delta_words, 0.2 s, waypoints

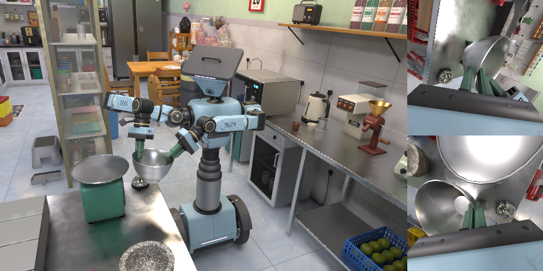R -247 570 1043, -5 92 -40, -79 21 58, 3. L -116 572 1051, -70 54 -46, -45 -84 -31, 13. Camera 780, 2 41 91, 100 -4 0

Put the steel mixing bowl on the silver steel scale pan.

R left 9 up 32 away 7 tipnear 3 cw 1 tipleft 4 close 3 L left 11 up 24 away 4 tipnear 3 cw 1 tipleft 6 close 9
